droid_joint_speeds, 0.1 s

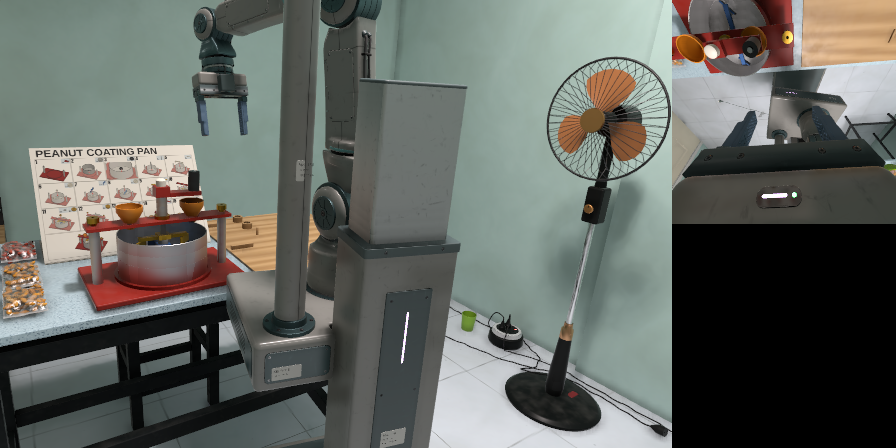R joints -19 -1 15 105 5 90 19, 320 200 360, -23 -7 -97, 25 -97 1, 80. Torso joints 401. Base. Camera -785 361 489, 89 -36 -29, -35 -93 7

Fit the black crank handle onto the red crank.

done
